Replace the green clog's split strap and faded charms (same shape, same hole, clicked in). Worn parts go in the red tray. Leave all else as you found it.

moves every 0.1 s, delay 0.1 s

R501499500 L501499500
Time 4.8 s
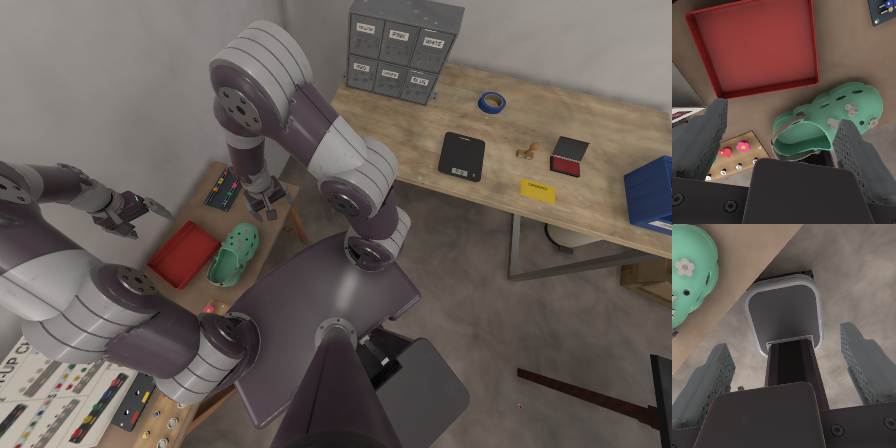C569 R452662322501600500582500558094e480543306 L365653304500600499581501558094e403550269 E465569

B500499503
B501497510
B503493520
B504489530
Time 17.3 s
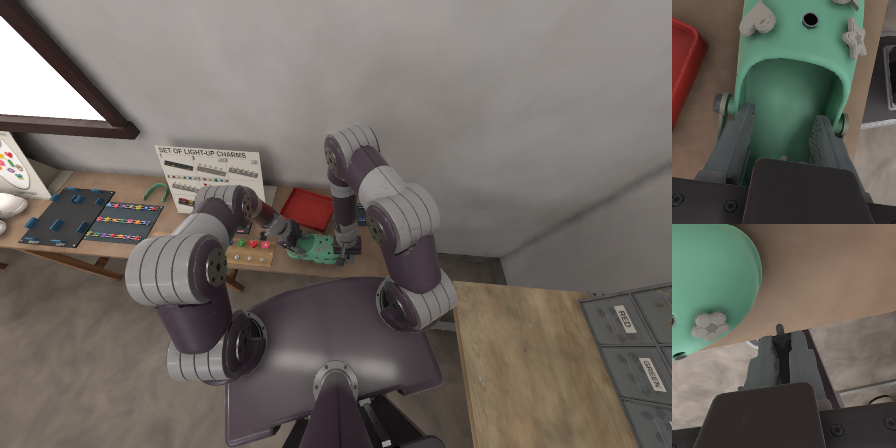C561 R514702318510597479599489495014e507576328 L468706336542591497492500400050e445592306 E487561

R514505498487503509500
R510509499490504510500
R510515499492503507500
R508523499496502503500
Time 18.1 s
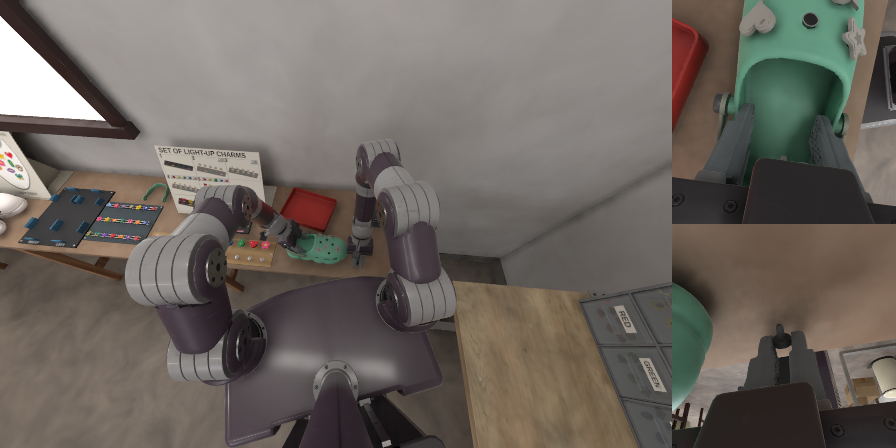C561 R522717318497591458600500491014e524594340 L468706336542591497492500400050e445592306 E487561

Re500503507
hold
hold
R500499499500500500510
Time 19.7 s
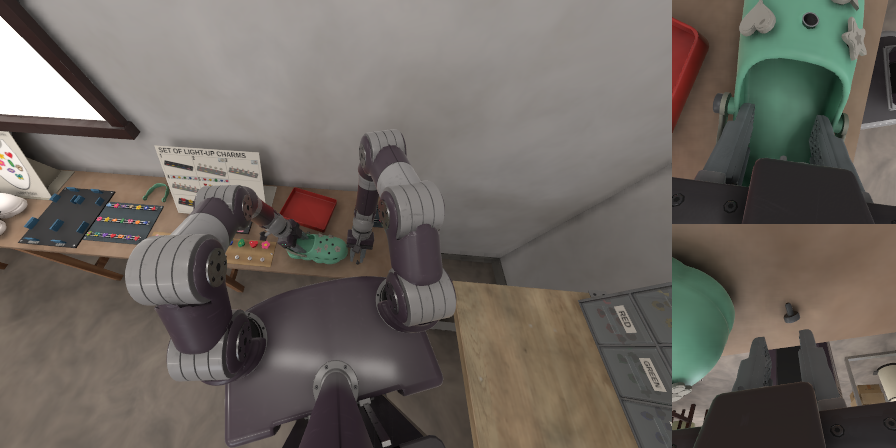C561 R520708323492593463599504490027e525587340 L468706336542591497492500400050e445592306 E487561

R477469528511502511500e504471487
R476478530512503512500e504480490
R475484531513503513500
R475485531513503514500
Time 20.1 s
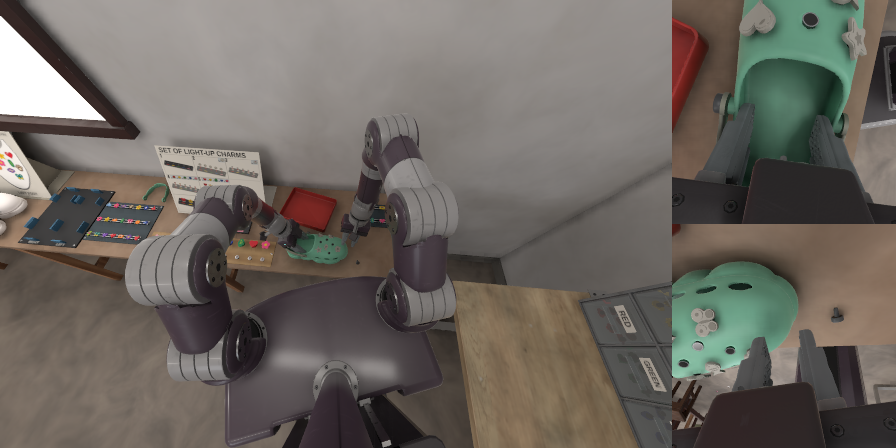C561 R510696336476595479597522488027e526574334 L468705336542591497492500400050e445592306 E487561

R473485531513503514500
R471487531514503513500
R463493524511502510500
R454501516508502508500
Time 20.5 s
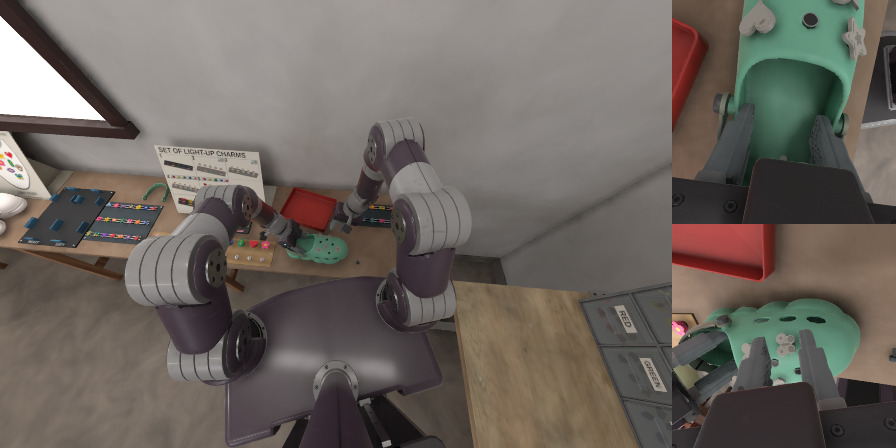C561 R498691349458591499591541491027e527572329 L468705336542591497492500400050e445592306 E487561

R451509507505501505500
R455514501
R466517498
R480518498
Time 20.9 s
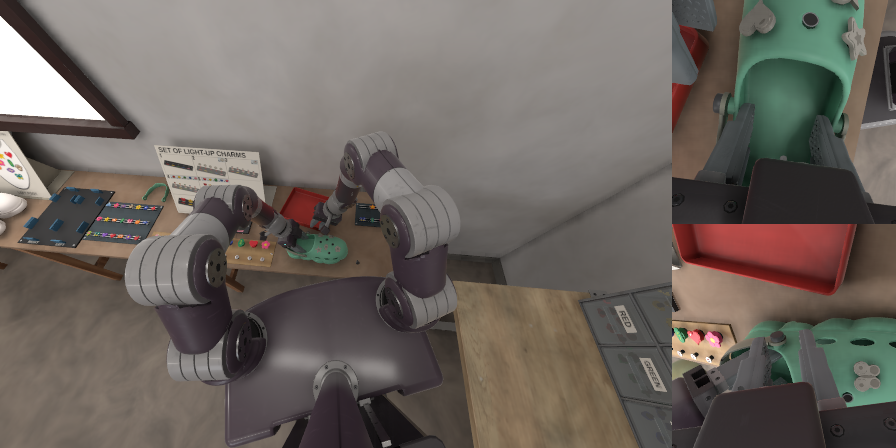C561 R478696352454589504588546492027e517579326 L468705336542591497492500400050e445592306 E487561

R491512499
hold
R500500499
hold
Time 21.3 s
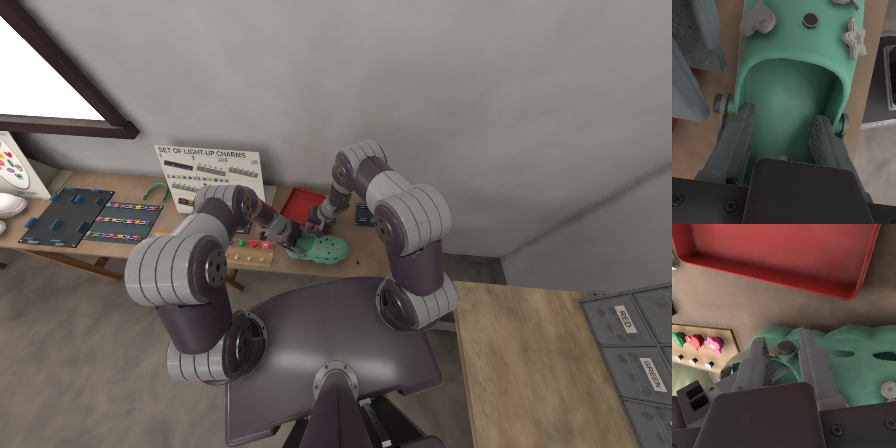C561 R475700352454588504588547492027e513584326 L468705336542591497492500400050e445592306 E487561

R500500499
R497505499
R493510499
R493512499
R494510500
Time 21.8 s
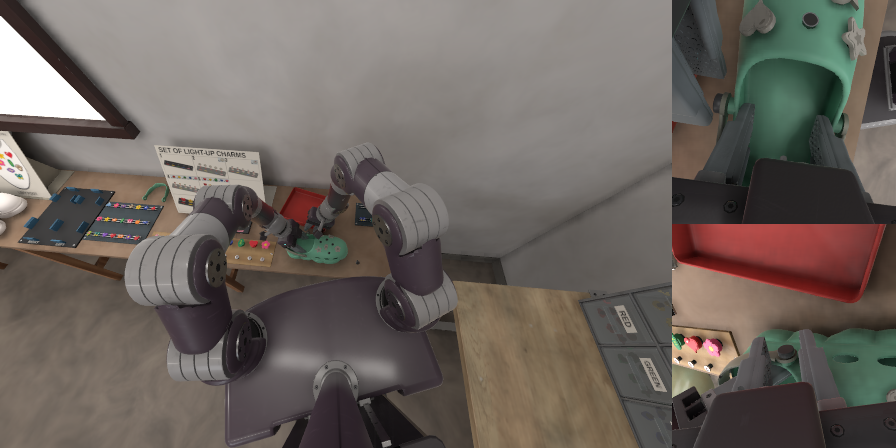C561 R473702352453588504588547492027e511587327 L468705336542591497492500400050e445592306 E487561

R497506498
R499502496
hold
hold
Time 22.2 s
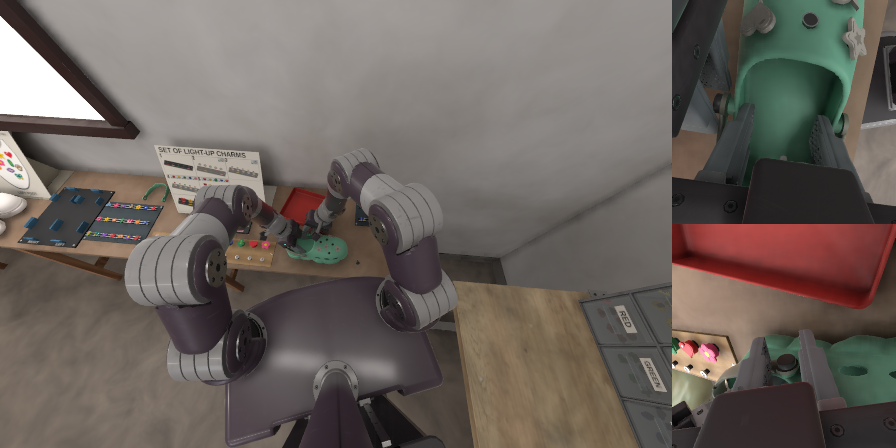C561 R472706352454588504588547492027e510590327 L468705336542591497492500400050e445592306 E487561

hold
R500499499500500501473
hold
hold
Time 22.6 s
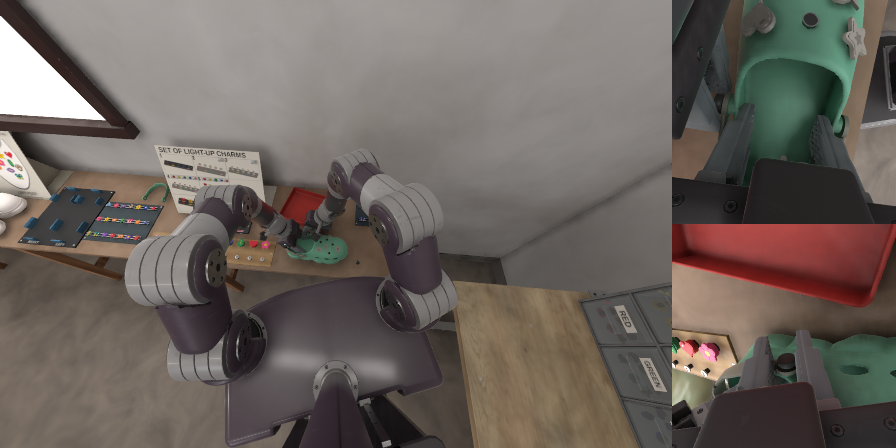C561 R471706352453588504588547492022e510590327 L468705336542591497492500400050e445592306 E487561

hold
R501499500
R501499503
R501499507
R502499510
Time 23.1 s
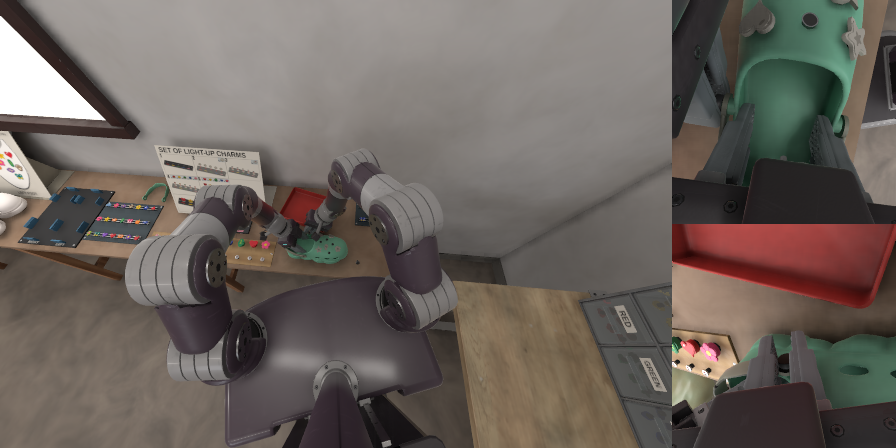C561 R471706352453588504588548492014e510590327 L468705336542591497492500400050e445592306 E487561

R502499512
R502498511 L500500496
R501498507
R500499503
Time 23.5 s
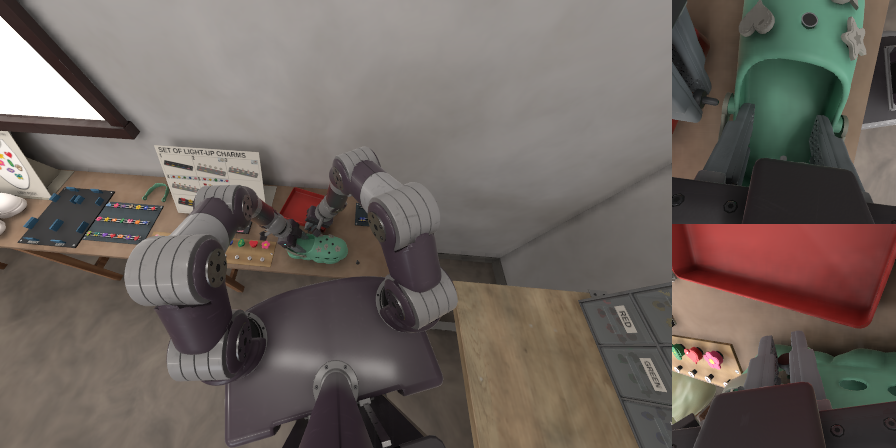C561 R472705356453588504588548492014e511591329 L468705336542591497493500400050e445592306 E487561

R500499501
hold
hold
hold
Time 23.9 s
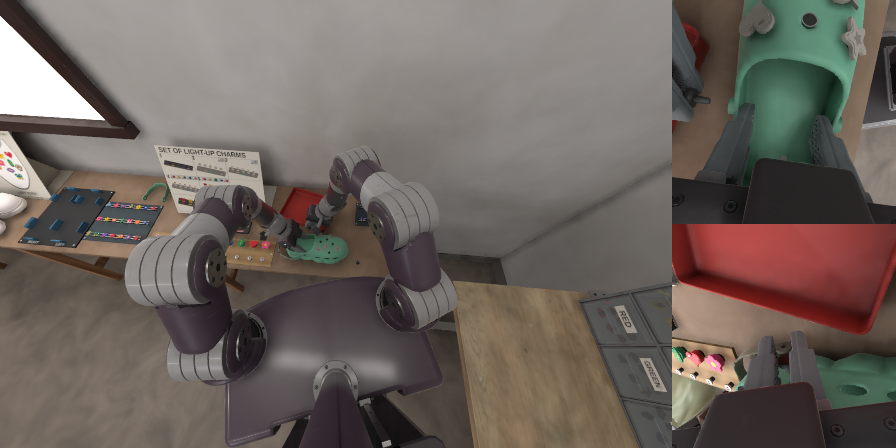C561 R472706357453588504588547492014e511591330 L468706336542591497493500400050e445592306 E487561

hold
hold
hold
R508491498 L501499499500500500490
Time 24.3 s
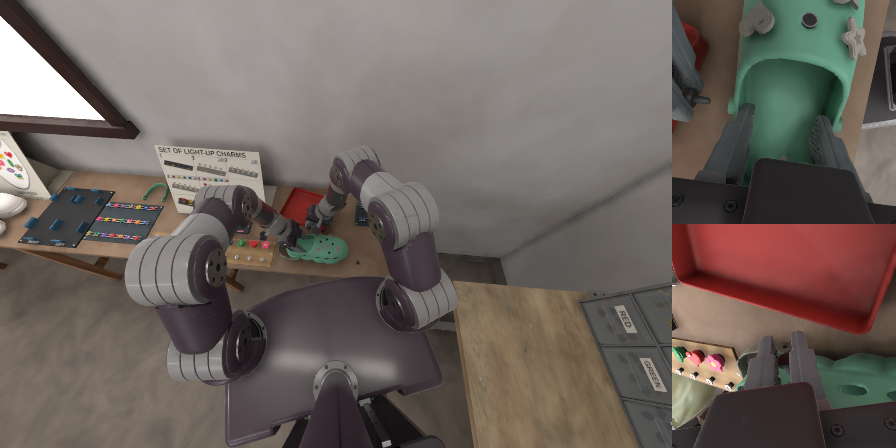C561 R472705357453588504588547492014e511591330 L468706336542591497493500400050e445592306 E487561

R518484497500500499500 L500497499
R527483495499499494500 L496488499
R532487492496498489500 L492479499
R531492490494497485500 L490476500499496501500
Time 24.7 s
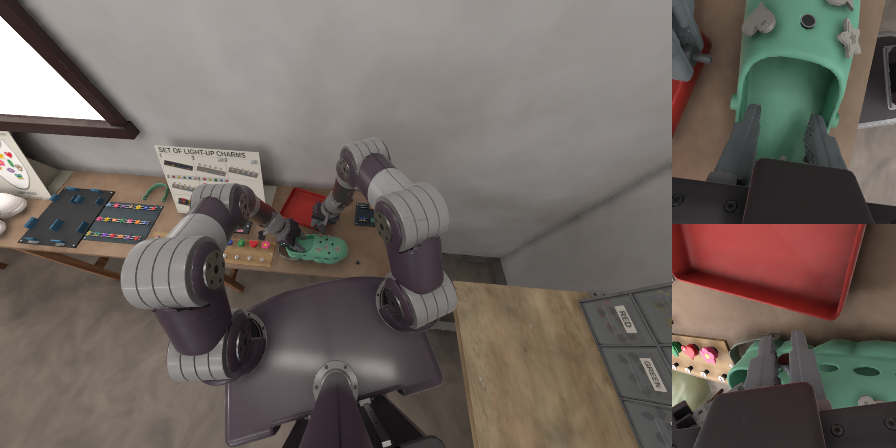C561 R479700356456590504589545492014e515585329 L467704336542591497493500400040e445590306 E487561

R530498489492496483500 L489478500498491502480
R536502488495498482500 L490484500497486503500
R544504487500500482500 L492491499496483504500
R550505486506502483500 L493495499496482505500
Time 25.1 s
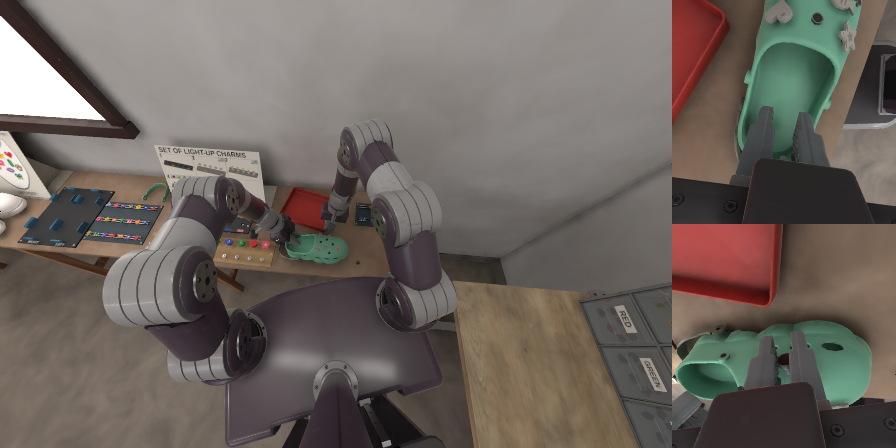C561 R496699352480598495598519493014e515577334 L462694336539592501509497400020e443582302 E487561

R550507487510503485500 L493496499496483505500
R537506490512502490500 L494497499497485504500
R524503494512501495500 L496498499497488503500
R517502495512501497500 L496499498498489502500
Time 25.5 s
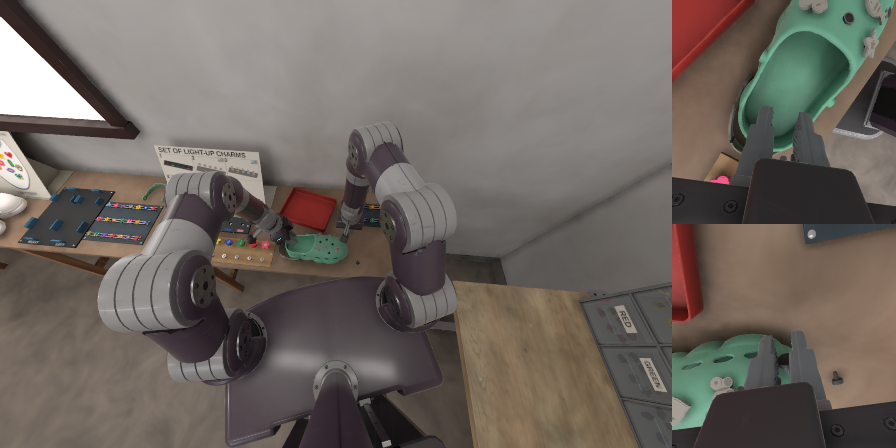C561 R513702348497600509600504491014e519576330 L459693336532594505533493406020e443578302 E487561

R516503496514501497500 L495499498498487503500
R517504497517500497500 L493498499497484504500
R518508498517500497500e508516476 L493497499496482505500
R516514498514500497500e502519498 L493498498496482505500e502495503
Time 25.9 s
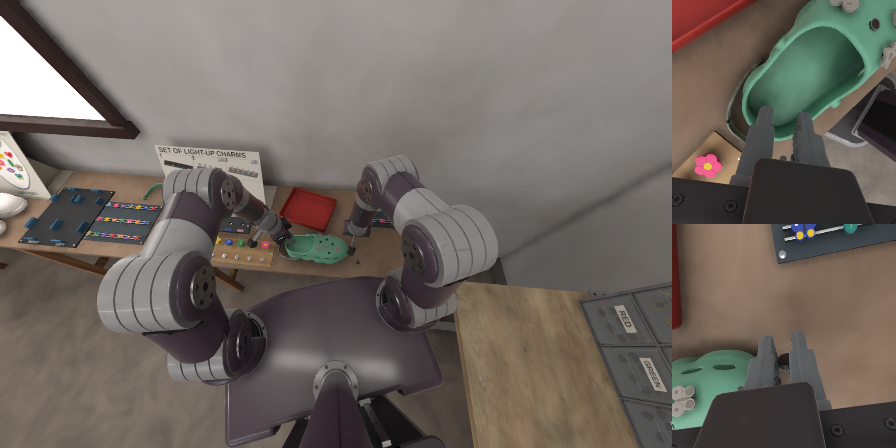C561 R520704348501595531600502491014e525581314 L457693336527596507553491416020e444576302 E487561

R511522498509500498500e497524510 L493499499496482505500
R505528499 L493498499496482505500
R501526499502500500500 L493497498496482505500
R500519498501500500500 L493498497496481504500
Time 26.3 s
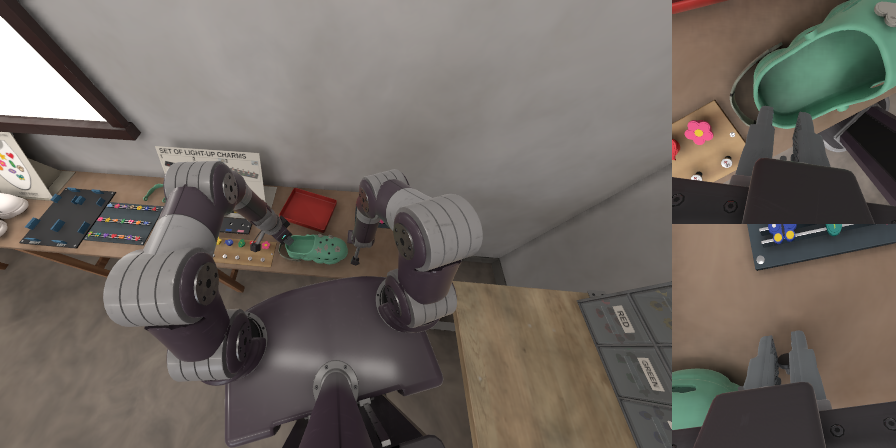C561 R524715347503591541600500491014e525592315 L454693336518598507575491434020e445574304 E487561

R500510497 L493497497497481504500
L493497497497482505500
L493498497496482505500
R500500500 L493499497496481505500
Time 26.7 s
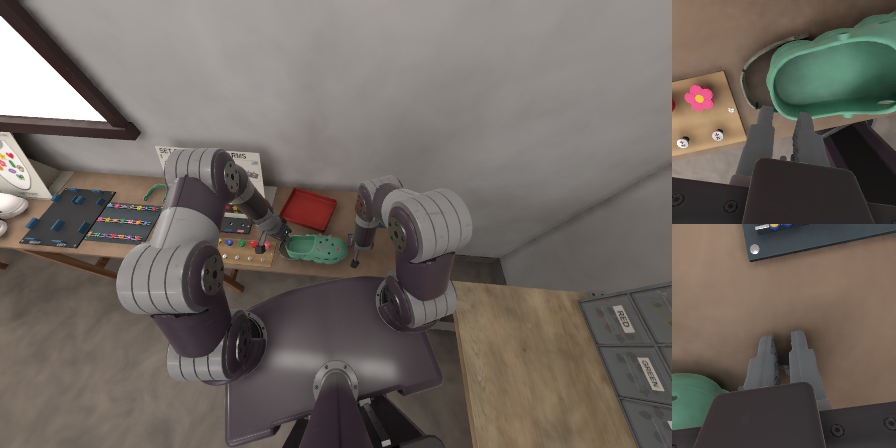C561 R524719347503591541600500491014e524598316 L451692335509599506591494458020e446570308 E487561

L493499497496481505500
Re497499512 L493499497496482504500e502498506
L494502497497485503500
L496507497498490503500
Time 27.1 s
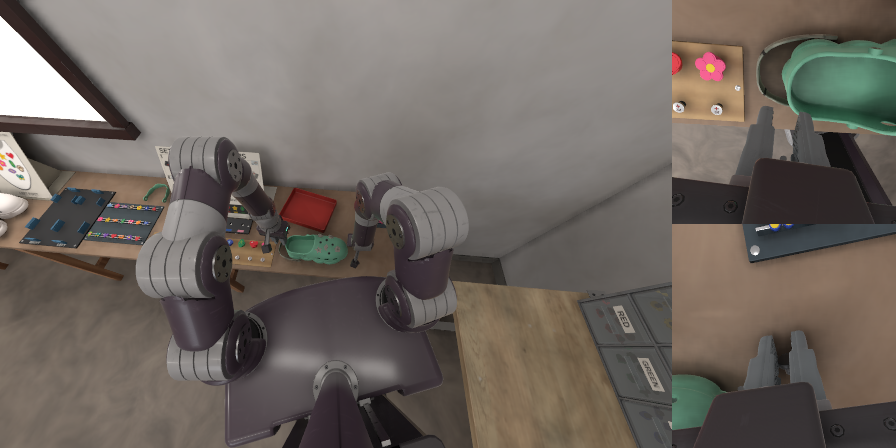C561 R524719347503591541600500491014e523597318 L447692334502600501599498484020e447568312 E487561

L498507498499494502500
hold
L500500499
hold
R500499499500500500510 L500499499500500500497
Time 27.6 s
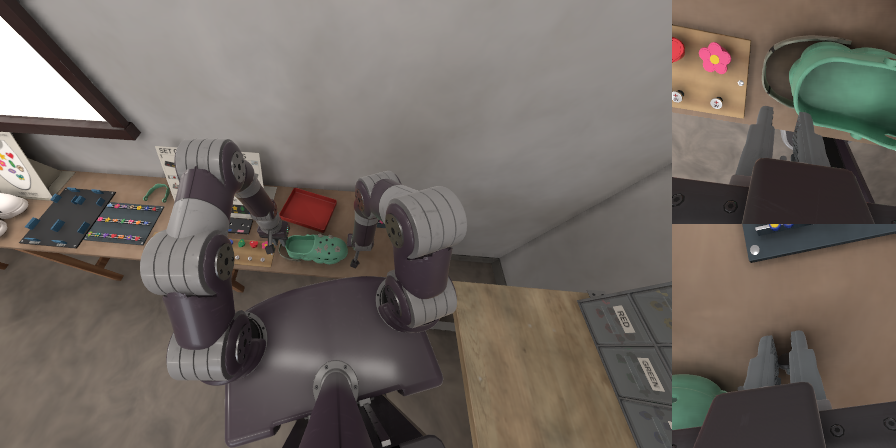C561 R524719347503591541600500491014e523597319 L447694334500600500600500492020e447571314 E487561

R500499499500500500507 L496504501500500498496
R500499499500500500508 L490512505500500496500
L485520507500500494497
L481524509500500493500
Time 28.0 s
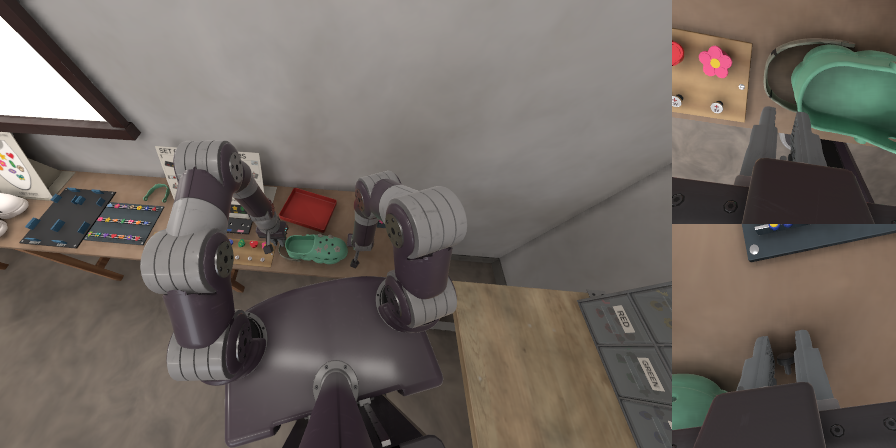C561 R524719347503591541600500491023e523597319 L445697335502600500600498491016e444573315 E487561

R500496498 L485526508500500494500
R500491495 L493526504500500496500
R500487493e498488499 L499524501
R500486493 L502519499
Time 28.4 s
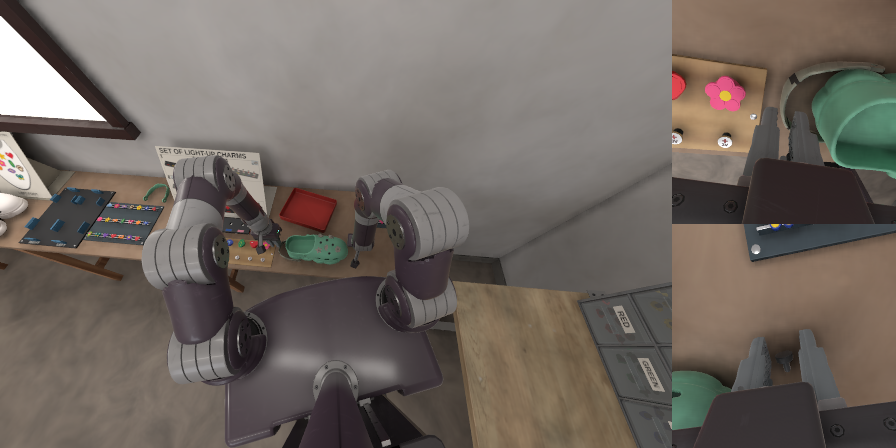C561 R524717346503591541600500491027e523595318 L439708338511599498599489492013e437586317 E487561

R500490496 L503514499
R500496498e498497502 L502510500
Re499500503 L500507500
L499507499
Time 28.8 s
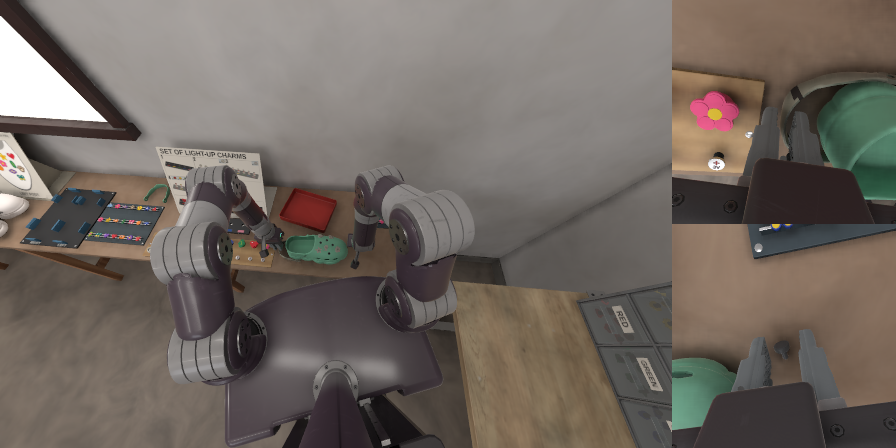C561 R524714345503591541600500491027e522592318 L440716338511599499599488492013e437593319 E487561

L498506499
L498505499
L499503499
L500501499500500499497
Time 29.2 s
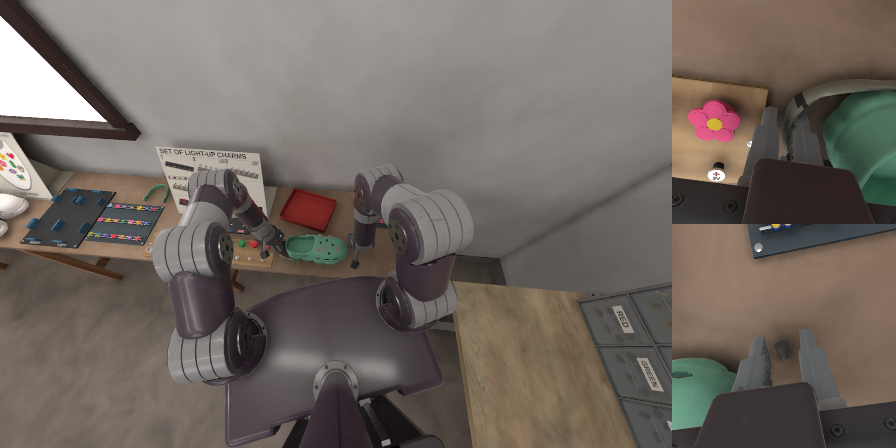C561 R524714344503591541600500491027e522592318 L439719339511599499599489491013e436596319 E487561

L500501499500500499496
L500501499500500500500
L500499500500500501497
hold
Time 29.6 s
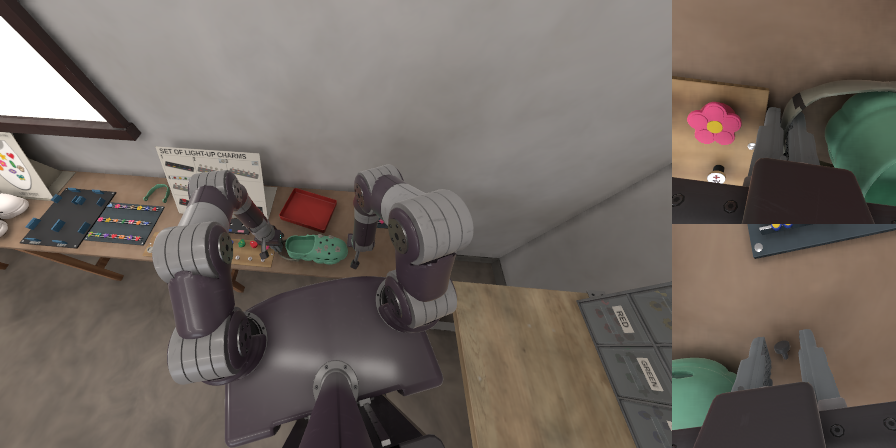C561 R524714345503591541600500491027e522592318 L439720338512599499599488491008e436597319 E487561

hold
hold
L499495499
L497488499
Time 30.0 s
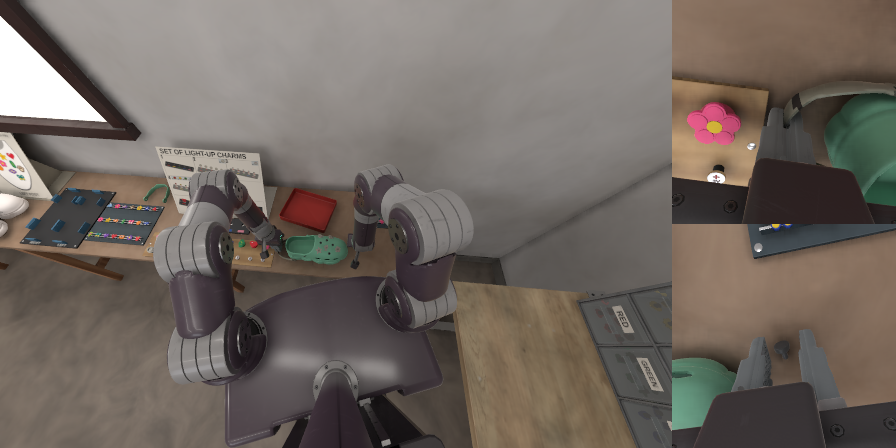C561 R524714344503591541600500491027e522592318 L439720339511599499599489491004e436596319 E487561

L496480500
L496473500
L496463500500500499496
L496452502
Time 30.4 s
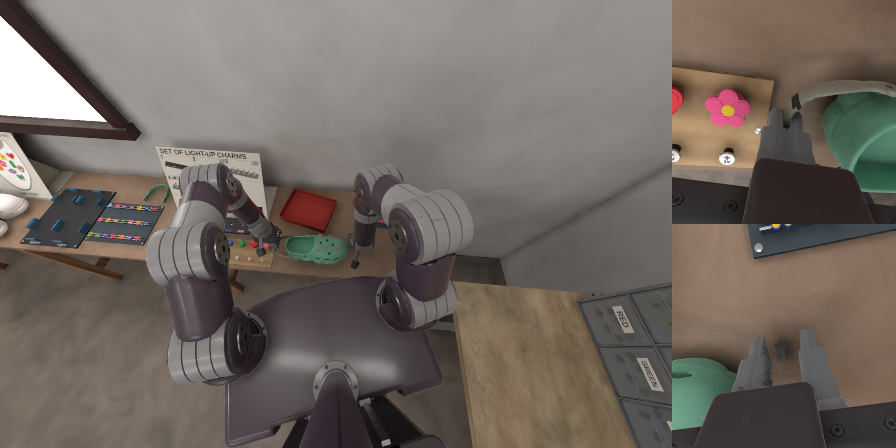C561 R524714344503591541600500491027e522592318 L437712339511599499599489491003e435589318 E487561

L499454513501502501500
L506465530501505502509
L511478544501507503500
L513489551503508503500
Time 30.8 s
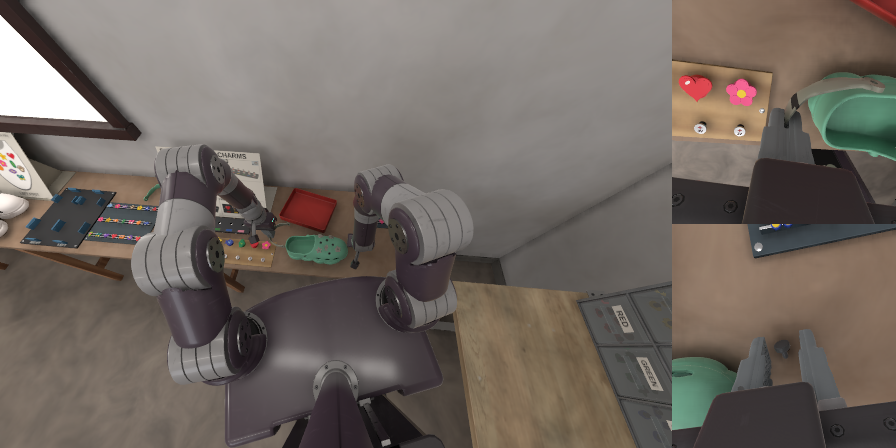C561 R524714345503591541600500491027e522592319 L437694346511599500599490488002e437575315 E487561

L515497553504508503500
L515501553504508503500
L515504552504508503500
L515509550504508503500
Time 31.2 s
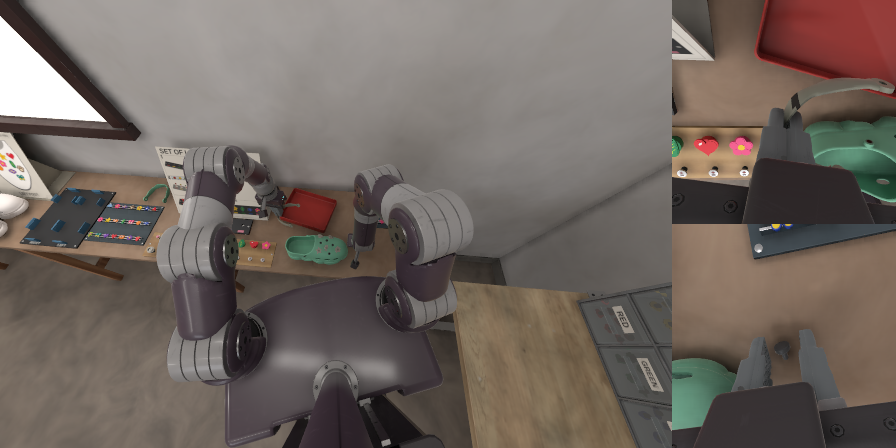C561 R524714344503591541600500491027e522592318 L443691368505600502597495476003e443583321 E487561

L513519540504506503500
L511532526504504502500
L508540512
L506543503
